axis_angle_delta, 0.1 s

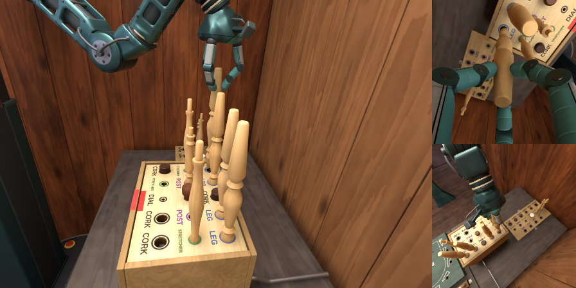R 574 -180 451, 0 0 -100, -100 6 0, 17, tips 0 -18 152, 14 8 152, -14 8 151. Base. Camera 486 -723 557, 16 88 -44, 99 -14 8

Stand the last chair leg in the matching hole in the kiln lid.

position: 0.1 0.0 -0.5; gripper: 0.2; thumb: 0.0 1.8 -0.9; index: -2.3 -1.3 -1.5; middle: 2.2 -1.3 -1.5
base: 0.0 0.0 0.0
